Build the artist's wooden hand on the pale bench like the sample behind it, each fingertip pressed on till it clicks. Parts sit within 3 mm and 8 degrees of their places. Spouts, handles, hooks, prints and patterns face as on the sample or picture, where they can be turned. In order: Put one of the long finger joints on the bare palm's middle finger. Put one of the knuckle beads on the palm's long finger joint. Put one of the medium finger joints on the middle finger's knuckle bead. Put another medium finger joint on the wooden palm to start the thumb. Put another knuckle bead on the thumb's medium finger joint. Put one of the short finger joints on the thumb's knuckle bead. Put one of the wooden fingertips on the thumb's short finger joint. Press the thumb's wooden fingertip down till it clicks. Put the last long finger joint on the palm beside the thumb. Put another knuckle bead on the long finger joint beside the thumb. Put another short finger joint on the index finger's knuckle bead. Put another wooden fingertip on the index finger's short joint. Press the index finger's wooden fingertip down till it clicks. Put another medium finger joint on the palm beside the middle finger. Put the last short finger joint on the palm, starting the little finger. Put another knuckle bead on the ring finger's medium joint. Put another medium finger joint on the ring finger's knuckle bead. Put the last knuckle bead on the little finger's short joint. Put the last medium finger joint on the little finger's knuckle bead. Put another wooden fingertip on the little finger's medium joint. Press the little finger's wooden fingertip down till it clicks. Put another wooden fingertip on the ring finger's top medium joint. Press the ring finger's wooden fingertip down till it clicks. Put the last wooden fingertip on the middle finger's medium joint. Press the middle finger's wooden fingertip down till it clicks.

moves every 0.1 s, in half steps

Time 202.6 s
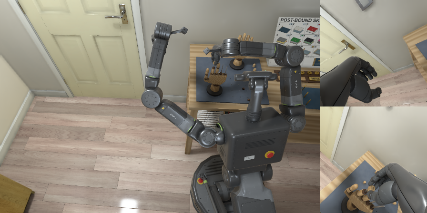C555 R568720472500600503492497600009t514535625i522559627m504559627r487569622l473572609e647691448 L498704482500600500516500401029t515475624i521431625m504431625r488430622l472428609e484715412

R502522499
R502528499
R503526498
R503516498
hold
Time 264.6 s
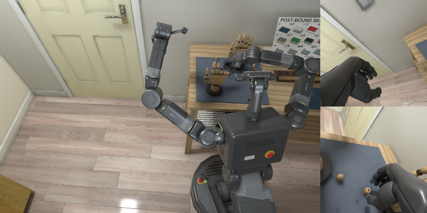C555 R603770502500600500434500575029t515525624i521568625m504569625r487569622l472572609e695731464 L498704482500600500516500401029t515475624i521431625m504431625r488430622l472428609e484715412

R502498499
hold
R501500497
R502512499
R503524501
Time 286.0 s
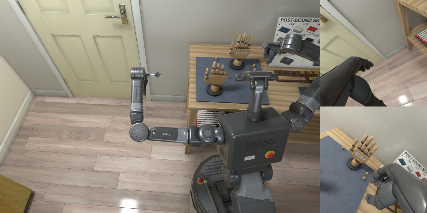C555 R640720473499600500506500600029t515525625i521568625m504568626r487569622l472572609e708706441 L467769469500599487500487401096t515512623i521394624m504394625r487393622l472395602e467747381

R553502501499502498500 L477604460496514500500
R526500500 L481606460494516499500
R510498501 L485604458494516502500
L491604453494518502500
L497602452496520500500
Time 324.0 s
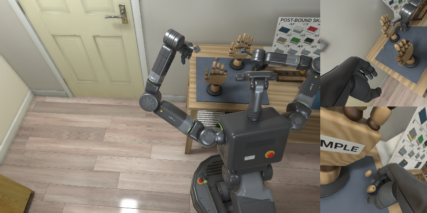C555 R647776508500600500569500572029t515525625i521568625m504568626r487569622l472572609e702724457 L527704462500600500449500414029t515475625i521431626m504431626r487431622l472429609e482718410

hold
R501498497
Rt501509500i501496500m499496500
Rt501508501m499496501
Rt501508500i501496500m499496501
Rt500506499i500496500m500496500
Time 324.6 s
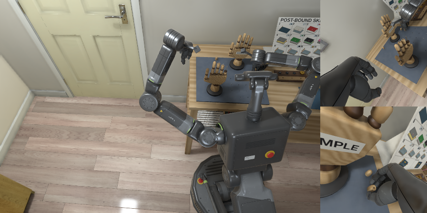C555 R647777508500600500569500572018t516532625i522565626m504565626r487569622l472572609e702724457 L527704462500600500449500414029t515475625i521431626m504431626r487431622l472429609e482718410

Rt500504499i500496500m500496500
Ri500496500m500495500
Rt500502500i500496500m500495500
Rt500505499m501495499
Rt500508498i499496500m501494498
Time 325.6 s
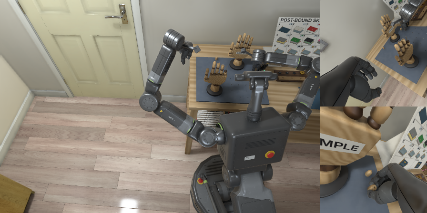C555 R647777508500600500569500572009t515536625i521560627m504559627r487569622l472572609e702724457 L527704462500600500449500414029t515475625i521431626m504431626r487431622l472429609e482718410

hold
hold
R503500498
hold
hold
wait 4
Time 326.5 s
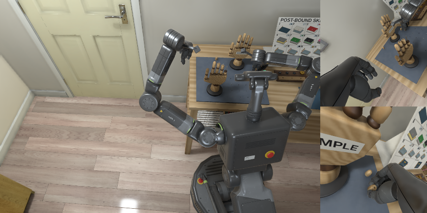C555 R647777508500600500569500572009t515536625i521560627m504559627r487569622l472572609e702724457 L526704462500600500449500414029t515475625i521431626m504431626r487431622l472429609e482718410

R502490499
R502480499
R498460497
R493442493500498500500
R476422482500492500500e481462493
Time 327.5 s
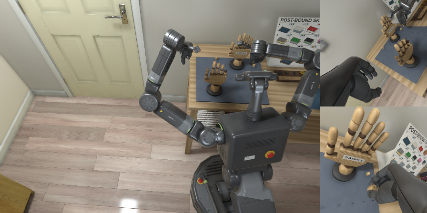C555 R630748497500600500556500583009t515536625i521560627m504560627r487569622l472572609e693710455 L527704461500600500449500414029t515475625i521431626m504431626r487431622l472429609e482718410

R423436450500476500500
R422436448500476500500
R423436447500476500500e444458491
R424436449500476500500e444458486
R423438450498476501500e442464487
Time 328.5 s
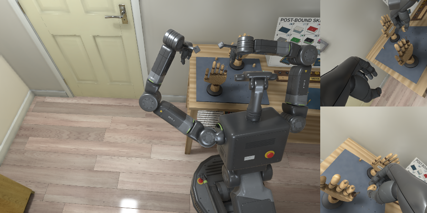C555 R589719472500600500517500598009t515536625i521560627m504560627r487569622l472572609e663692449 L526704461500600500449500414029t515475625i521431626m504431626r487431622l472429609e482718410

R460486475500488500500
R479500485
R494504494499498503500
R501502497
hold
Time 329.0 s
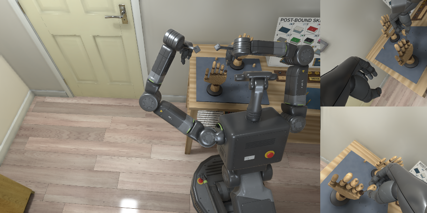C555 R585719470500600500513500599009t515536625i521560627m504560627r487569622l472572609e658691448 L527704462500600500449500414029t515475625i521431626m504431626r487431622l472429609e482718410

hold
R502502496504500500500
R502508496509500499500
R502510496
R503508498
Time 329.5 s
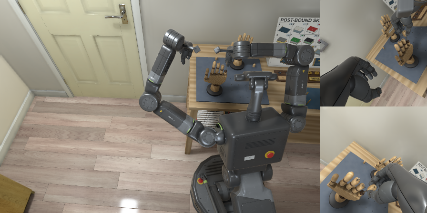C555 R585721470500600504513496599009t515536625i521560627m504560627r487569622l472572609e659691448 L526704461500600500449500414029t515475625i521431626m504431626r487431622l472429609e482718410

R504508500
R503508501
R502506499
hold
hold
hold
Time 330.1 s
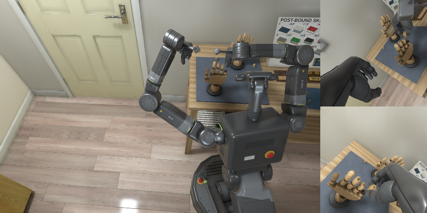C555 R585722470500600504513496599009t515536625i521560627m504560627r487569622l472572609e659691449 L526704461500600500449500414029t515475625i521431626m504431626r487431622l472429609e482718410

hold
hold
R503496498
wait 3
R503514498
R503530498
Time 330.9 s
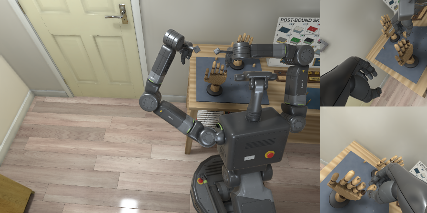C555 R585722470500600504513496599009t515536625i521560627m504560627r487569622l472572609e659692449 L526704461500600500449500414029t515475625i521431626m504431626r487431622l472429609e482718410

R503540498
R503536498e503508508
R503524498
hold
hold
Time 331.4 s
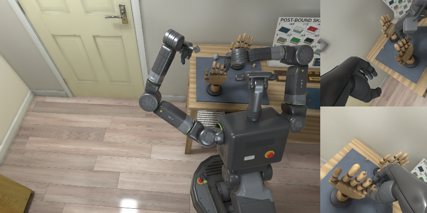C555 R585731470500600504513496599009t515536625i521560627m504560627r487569622l472572609e660693451 L526704461500600500449500414029t515475625i521431626m504431626r487431622l472429609e482718410

hold
Rt498501499i500495499m500496498
R502496499t499500500i500498500m500499500
R502486499t501500500i500501500m500501500
R503474498t501500500i500502500m500502500r500502500l500502500
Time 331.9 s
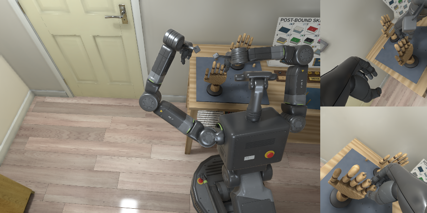C555 R585729470500600504513496599012t515534625i521561628m504560627r487569622l472572609e660693451 L526704462500600500449500414029t515475625i521431626m504431626r487431622l472429609e482718410

R502460496t500500499i500503500m500502500r500503500l500503500
R502450499t500498500i499503500m500503500r500503500l500503500
R503448508t500495500i499506499m500505500r500506500l500506500
R506456520t500491500i500508499m500508499r500510500l501508500
R505474544500504500500i500506498r500508500l501508500
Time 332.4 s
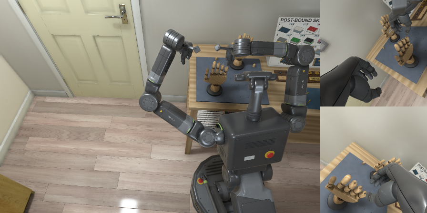C555 R585718472500600504514496599026t516528625i521569627m503568627r487579622l472580610e659691448 L526704461500600500449500414029t515475625i521431626m504431626r487431622l472429609e482718410

R506494568500506500500i500502499m500503499r500503500l500503500
R503518586500508500500i500500499r500498500l500499500
R502534596500508500500r500496500l500497500
R496546598500508500500i500499500r500496500l500496500
R492550595501508502500r500496500l500496500
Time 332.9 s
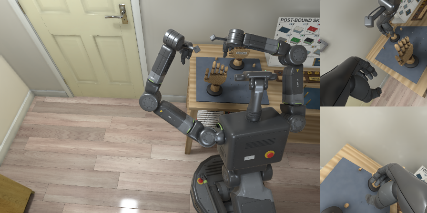C555 R585725496501600502520498598030t515525625i521569625m503569626r487577622l472579610e656697454 L526704462500600500449500414029t515475625i521431626m504431626r487431622l472429609e482718410

R489554590501508502500t500500499r500496500l500496500
R488558589500510500500r500495500l500496500
R486562585498510501500r500495500l500496500
R486564582499510503500r500496500l500496500
R494568580501510502500
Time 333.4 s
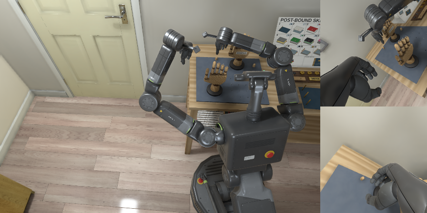C555 R581741518500600501529499596029t515525624i521569626m503569626r487570622l472573610e647708462 L526704462500600500449500414029t515475625i521431626m504431626r487431622l472429609e482718410

R500572578501510502500
R513576572500510500500
R523578566500512500500
R534578557501512502500
R538572544501512502500
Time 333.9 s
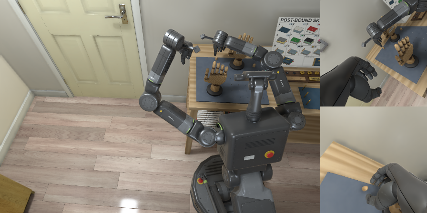C555 R586762536500600500538500593029t515525624i521569626m503569626r487569622l472572610e643720467 L526704462500600500449500414029t515475625i521431626m504431626r487431622l472429609e482718410

R533560529
R518540513500504500500
R507520503
hold
R503498498
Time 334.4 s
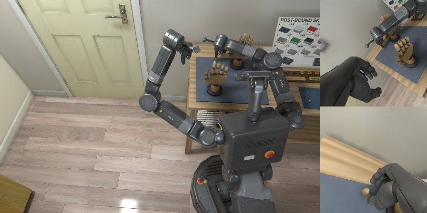C555 R589769539500600500541500591029t515525624i521569626m503569626r487569622l472572610e645725470 L526704461500600500449500414029t515475625i521431626m504431626r487431622l472429609e482718410

hold
R503500498
R503510498
R503524498
R503532498
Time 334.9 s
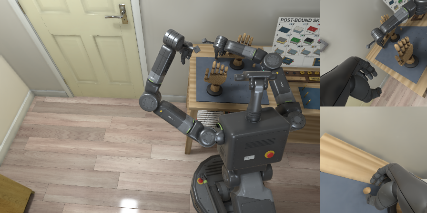C555 R589773539501600500541500591029t515525624i521569626m503569626r487569622l472572610e645726470 L526704461500600500449500414029t515475625i521431626m504431626r487431622l472429609e482718410

R501530497
R501518497
hold
hold
hold
Rt500507501i501496501m500495500
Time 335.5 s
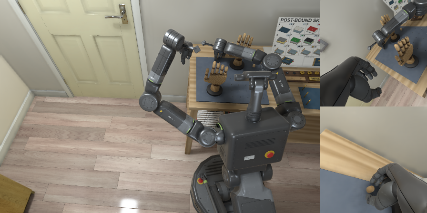C555 R589776539500600500541500591029t515525624i521569626m503569626r487569622l472572610e646728471 L526704461500600500449500414029t515475625i521431626m504431626r487431622l472429609e482718410

Rm500496501
Rt500508500m500496500
Rt501507500i500496500m500496501
Ri500496500m500496501
Ri500496500m500496500
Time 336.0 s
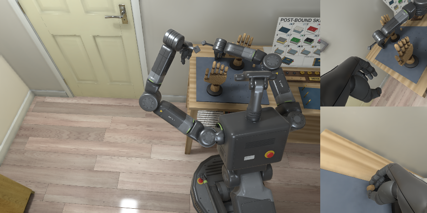C555 R589776539500600500541500591013t516535625i522563627m504562627r487569622l472572610e646728471 L526704461500600500449500414029t515475625i521431626m504431626r487431622l472429609e482718410

Ri500496500m500494499
Rt500504498i500495499m500494498
Rt499503499i499494499m501495499
Rm501494498
Rt499506498m501494498
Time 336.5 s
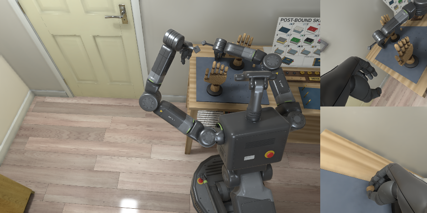C555 R589776539500600500541500591009t516534625i521560627m504556626r487569622l472572610e646728471 L526704462500600500449500414029t515475625i521431626m504431626r487431622l472429609e482718410

Rt499508498i500496499m501493497
hold
hold
hold
hold
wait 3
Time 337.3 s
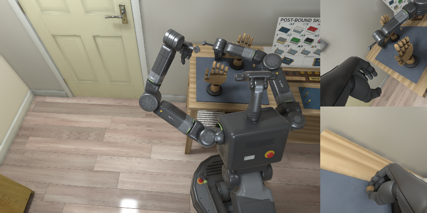C555 R589776539500600500541500591009t516534625i522559627m505555626r487569622l472572610e646728471 L526704461500600500449500414029t515475625i521431626m504431626r487431622l472429609e482718410

R503490498
R502478496
R497460492
R490444485501498502500
R478430466501494502500
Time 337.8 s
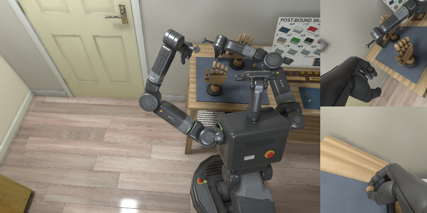C555 R588768537500600500540500592009t516534625i522559627m505555626r487569622l472572610e645725470 L526704461500600500449500414029t515475625i521431626m504431626r487431622l472429609e482718410

R472420449500492500500
R468418435500490500500
R474420426500488500500e499450477
R487424420498488501500e514446474
R500424419498488501500e521450477
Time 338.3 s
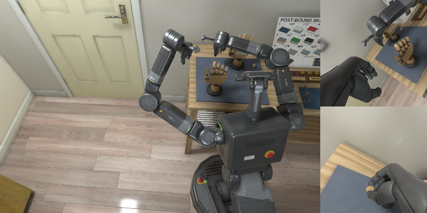C555 R581748519500600500531500595009t516534625i522559627m505555626r487569622l472572610e646712464 L526704461500600500449500414029t515475625i521431626m504431626r487431622l472429609e482718410

R512426419500490500500
R520426416500490500500
R523430414498492501500
R525432413497490499500
R522434412499490498500
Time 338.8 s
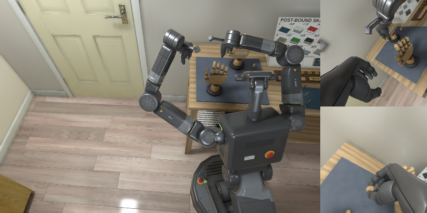C555 R586730498500600500522500597009t516534625i522559627m505555626r487569622l472572610e655701458 L527704461500600500449500414029t515475625i521431626m504431626r487431622l472429609e482718410

R517436408500490500500
R508442405500492500500
R502448404498492501500
R496462412497492499500
R496476427497492499500
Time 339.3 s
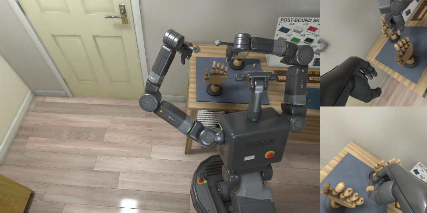C555 R586718475500600500515500599009t516534625i522559627m505555626r487569622l472572610e659692450 L526704461500600500449500414029t515475625i521431626m504431626r487431622l472429609e482718410

R496492450
R500504474500498500500
R500506488
hold
hold
hold
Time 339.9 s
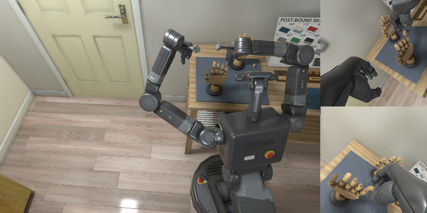C555 R585719470500600500513500599009t516534625i522559627m505555626r487569622l472572610e659691448 L526704462500600500449500414029t515475625i521431626m504431626r487431622l472429609e482718410

R504504500
R504508500499500503500
R503510501
R502508499
R502508499
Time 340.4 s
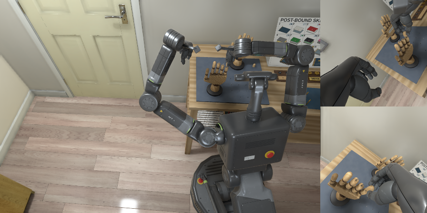C555 R586721470499600500513501599009t516534625i522559627m505555626r487569622l472572610e660692449 L527704462500600500449500414029t515475625i521431626m504431626r487431622l472429609e482718410

R503508498
hold
R502502499
hold
hold
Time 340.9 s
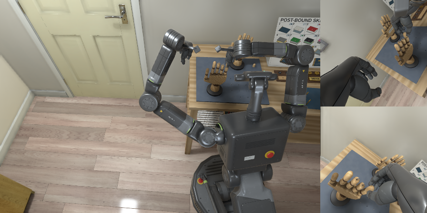C555 R586722470499600500513500599009t516534625i522559627m505555626r487569622l472572610e660692450 L526704461500600500449500414029t515475625i521431626m504431626r487431622l472429609e482718410

R503504498t498504499m499499499
R503510498t498507498m499498499
Rt498509497m499497498
Rt499510497m500495498
Rt500511497m500494497
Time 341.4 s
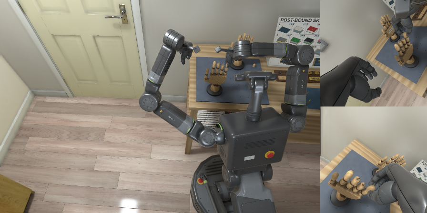C555 R586723470499600500513500599008t514535625i522560627m503556626r487569622l472572610e660693450 L526704461500600500449500414029t515475625i521431626m504431626r487431622l472429609e482718410

Rt500513496m501493497
Rt500510497i500497499m501495498
Rt500503500i500499500m501499500
R503498498t500499500i499500500m500501500r500501500l500501500
R503488498t500498500i500501500m500502500r500502500l500502500e498494494
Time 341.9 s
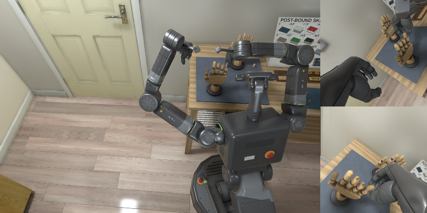C555 R586723470499600500513500599009t514535625i522562627m504556626r487570622l472572610e660693450 L526704461500600500449500414029t515475625i521431626m504431626r487431622l472429609e482718410

R501476497t500498500i500501500m500502500r500503500l500503500e495490489
R500470496t500497500i500502500m500503500r500503500l500503500
R497476495502500499500t500494500i500506499m500507500r500505500l500506500
Rt500493500m500508500r500506500l500506500
R502494499t501496500i499503499r500503500l500503500
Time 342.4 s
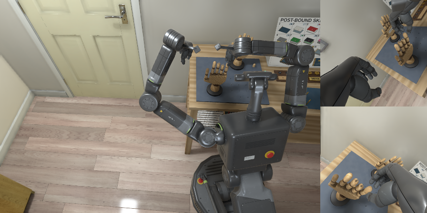C555 R585718470499600500513500599022t514528625i522567626m503564626r487576622l472579610e658690448 L526704461500600500449500414029t515475625i521431626m504431626r487431622l472429609e482718410

Ri499500499r500499500l500499500
R503498498500500500500r500496500l500497500
Rr500496500l500496500
Rr500496500l500496500
Rr500496500l500496500
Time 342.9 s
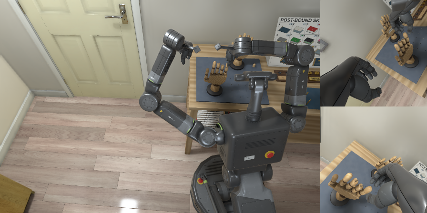C555 R585718470500600500513500599025t515527625i521567626m503566626r487573622l472575610e658690448 L526704461500600500449500414029t515475625i521431626m504431626r487431622l472429609e482718410

Rr500495500l500496500
Rr500496500l500496500
Rl500496500
hold
hold
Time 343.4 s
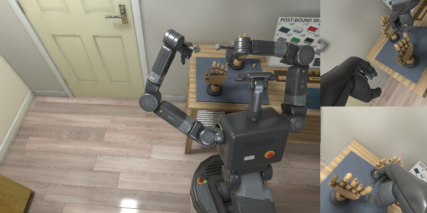C555 R585718470500600500513500599025t515527625i521567626m503566626r487567622l472569610e658690448 L526704461500600500449500414029t515475625i521431626m504431626r487431622l472429609e482718410

Rt501509500i501496500m500496500
hold
Rt501509499i501496500m500496500
Rt501508499i500496500m500495500
Ri500496500m500495499
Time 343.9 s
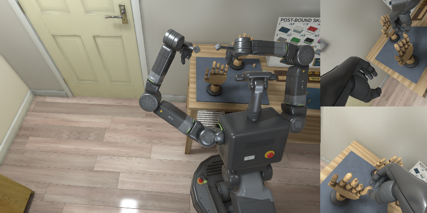C555 R585718470500600500513500599007t516539624i522561626m503560626r487567622l472569610e658690448 L526704461500600500449500414029t515475625i521431626m504431626r487431622l472429609e482718410

Ri499496500m501494499
Ri499496500m501494498
Ri499495499m500495498
Ri500494499m500497499
hold
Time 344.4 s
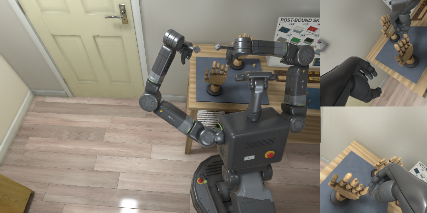C555 R585718470500600500513500599000t517541624i521554625m504553624r487567622l472569610e658690448 L526704461500600500449500414029t515475625i521431626m504431626r487431622l472429609e482718410

Ri500497499
hold
Ri500499499
R503500501
R503502501
R503506501
R502508499
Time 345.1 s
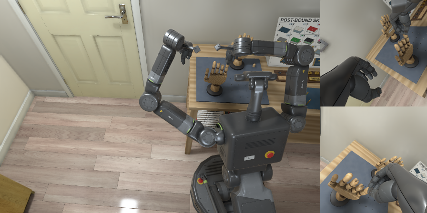C555 R585719470500600500513500599000t516540624i521553624m504552623r487567622l472569610e659691448 L526704461500600500449500414029t515475625i521431626m504431626r487431622l472429609e482718410

R502512496
R501520494i499498500
R501528494m500503502
R501530497t499501499m500506503
R502524499t498502499m499507504
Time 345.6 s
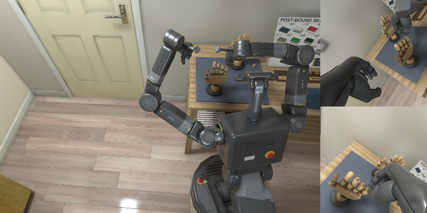C555 R585721470499600501514499599000t517540624i521554625m505548620r487567622l472569610e659691449 L527704461500600500449500414029t515475625i521431626m504431626r487431622l472429609e482718410

R502524499t498503499i500498499
Rt498505499m499507504
Rt497507498m500507504
Rt497508498
R502518499t497502499i500498499m500502502
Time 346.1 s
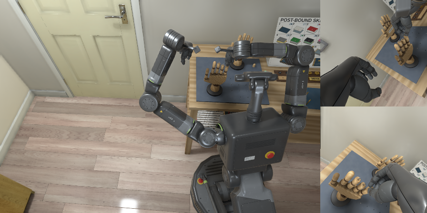C555 R585722469499600501513499599000t517541624i521556625m504549620r487567622l472569610e659692449 L526704461500600500449500414029t515475625i521431626m504431626r487431622l472429609e482718410

R502504499t499500500i500499500m500500501
R503488501t500499500i499500500m499500500r500501500l500501500
R506482498499496498500t500498500i500501500m500501500r500502500l500502500
R514482496500490500500t500498500i500503500m500502500r500503500l500503500
R524498497500482500500t500494500i500506500m500507502r500505500l500505500
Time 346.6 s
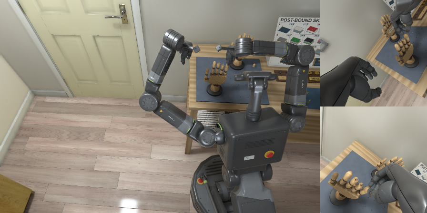C555 R586719470500600500509500600000t517539624i521557625m504550620r487570622l472572610e660691449 L526704462500600500449500414029t515475625i521431626m504431626r487431622l472429609e482718410

R533520500501474502500t499488500i500510500m500515503r500509500l500509500
R537542505500468500500t499488500i500510500m500515503
R537554510500464500500t499491500m500511502r500503500l501503499
R531558511500464500500m500506502r500499500l501498499e563546528
R524560515500464500500r500497500l500497500e557548525
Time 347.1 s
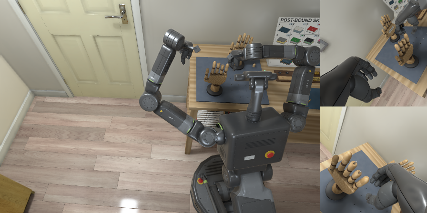C555 R594730472500600500483500599027t515526624i521568625m504567624r487577622l473578609e675700455 L527704462500600500449500414029t515475625i521431626m504431626r487431622l472429609e482718410

R516560521500462500500r500496500l500496500
R506562527500462500500r500495500l500496500
R500558533500462500500r500495500l500496500
R496556534500462500500l500497500
R491556534500462500500
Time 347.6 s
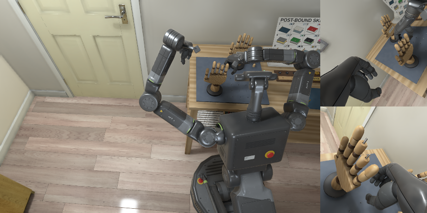C555 R595747480500600500448500585028t515525624i521568625m504569625r487570622l472572609e684714462 L526704462500600500449500414029t515475625i521431626m504431626r487431622l472429609e482718410

R486556530501462502500
R483556525501464502500
R480558520498462501500
R478558514500464500500
R478562510500466500500
